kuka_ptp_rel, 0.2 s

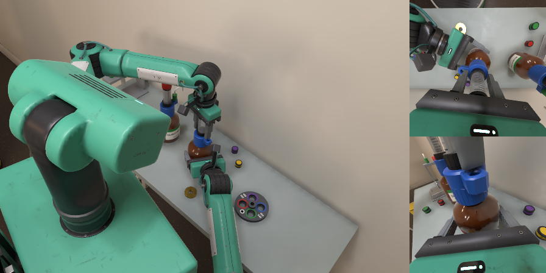R joints 26 -5 -57 89 -150 37 -11, 505 298 863, 35 87 -34, 93 -37 0, 89. L joints 75 60 -74 118 -96 96 -123, 505 296 978, 0 0 -100, -1 100 0, 46. Torso joints 642. Base. Camera 16 -303 1768, 44 53 -73, 80 -59 6

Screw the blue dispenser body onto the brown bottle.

R: GRIP(79.0)
L: PTP_REL {A1 -0.74, A2 -0.25, A3 0.92, A4 -0.11, A5 -0.17, A6 0.66, A7 22.58}
